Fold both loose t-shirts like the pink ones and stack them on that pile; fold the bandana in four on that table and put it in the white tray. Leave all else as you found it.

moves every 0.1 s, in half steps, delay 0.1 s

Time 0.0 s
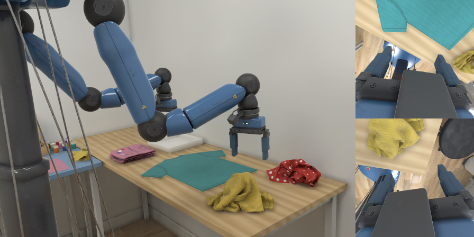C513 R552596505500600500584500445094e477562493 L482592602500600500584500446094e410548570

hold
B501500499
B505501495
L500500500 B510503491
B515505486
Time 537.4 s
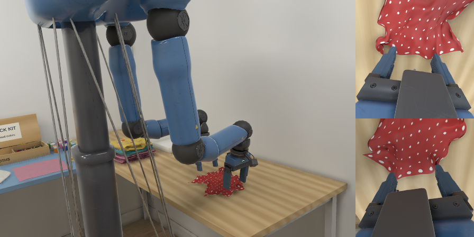C513 R547640554488598516579500561083e502579484 L524640603510598482414499450076e450579573

R509484495 L491484505
R507490496 L493490504
R503494498 L498494504
R502498499500500500503 L498498501
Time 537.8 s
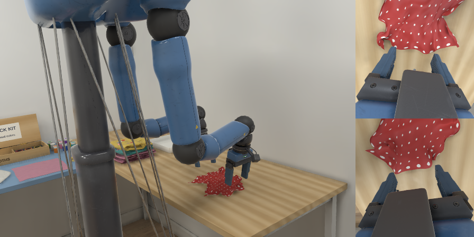C513 R548636553487598516579500561083e502578484 L522636604510598482414499450076e449579573

hold
hold
hold
hold
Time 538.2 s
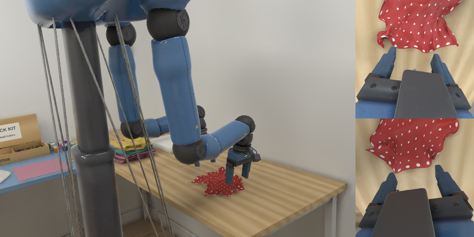C513 R549636553487598516579500561085e503578484 L522636604510598482414499450076e449579573

hold
hold
R502500503500496500500 L497500495502494499500
R505500509500490500500 L494500490502486499500
R508498514500484500500 L493500483500476500500
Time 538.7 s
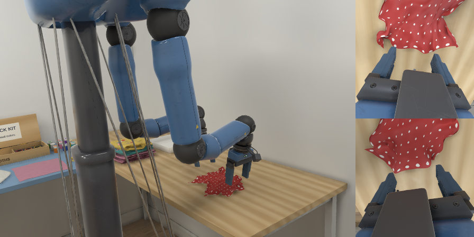C513 R549636554487598516578500563086e503578484 L522636604511598483415500447076e448579572

R510498517500480500500 L492500482500470500500
R510500517500478500500 L491500480500468500500
R510498517500476500500 L492500479500466500500
R507498517500476500500 L492500479500466500500
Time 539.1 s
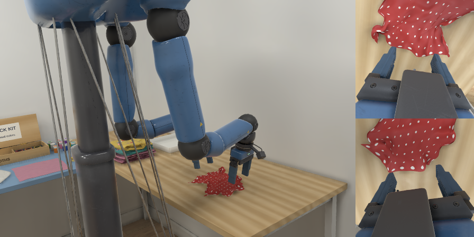C513 R551636557484598514567500574086e507577489 L520636599514598486430500429076e443579569

R507498517502478499500 L493500481499468498500
R507500517500478500500 L493500481500468500500
R505500516500478500496 L496500481500466500489
R503500517500476500500 L497500479500466500500
